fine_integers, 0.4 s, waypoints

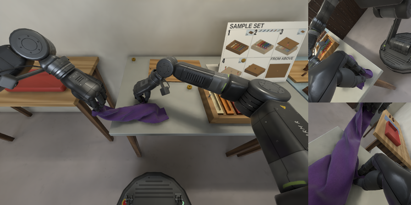R 505 56 16, 0 1 -100, -5 100 1, 0, tips 15 38 126, 22 49 125, 4 47 126, -13 47 122, -28 49 109. L 396 211 128, 0 0 -100, 37 93 0, 0, tips 15 -38 126, 21 -53 126, 4 -49 127, -13 -47 122, -27 -49 110. Base. Head 0 43. Camera 160 1 469, 60 0 -80, 0 -100 0
50478,5596,1592,-847,31402,227,0,1460,3778,12585,2193,4949,12542,406,4727,12578,-1282,4683,12182,-2813,4884,10876,39570,21090,12818,5958,30836,-4,0,1514,-3834,12587,2103,-5250,12627,398,-4950,12699,-1274,-4685,12183,-2718,-4879,10955,0,0,0,-11,7520

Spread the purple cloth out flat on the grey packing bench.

50354,5599,3052,-770,31417,192,0,1574,5502,12019,2072,4103,12260,385,4389,12383,-1280,4754,12180,-2796,4872,10871,39587,21101,13833,5960,30839,-4,0,1643,-5567,12011,2023,-4369,12295,421,-4446,12443,-1274,-4680,12184,-2710,-4876,10956,7,-19,-1,-39,7518
